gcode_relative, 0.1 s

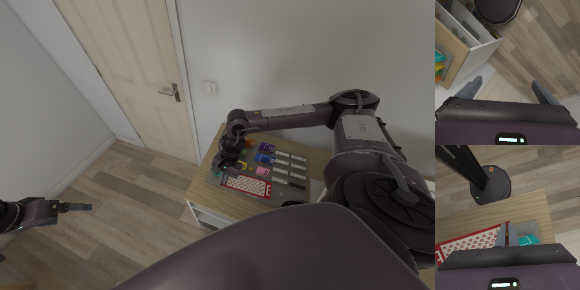R 352 -171 170, -14 22 -97, 83 55 0, 4. L 423 335 261, 17 -26 -95, 14 96 -24, 110. Base. Head -26 52. Camera 123 -32 752, 56 -27 -78, -44 -90 0

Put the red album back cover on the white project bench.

T1 G91 G1 X0.0 Y0.0 Z0.0 A0.0 B0.0 C0.0 S0.2
T2 G91 G1 X10.2 Y2.8 Z-5.1 A-2.3 B-3.5 C-2.5 S110.0
